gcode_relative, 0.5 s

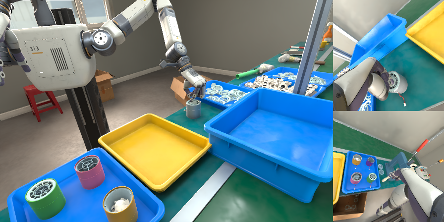R 513 74 311, 0 0 -100, 100 0 0, 96, tips 15 -12 123, 21 106 124, 4 106 125, -13 107 122, -28 104 102. L 308 585 72, 2 1 -100, -81 -59 -2, 0, tips 21 -43 81, 20 -33 117, 6 -44 74, -10 -40 66, -22 -39 60. Base. Camera 983 382 398, -88 10 -46, 15 98 -8

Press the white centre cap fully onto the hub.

T2 G91 G1 X0.6 Y0.3 Z18.1
T2 M100 (index) -0.4 -4.3 0.7
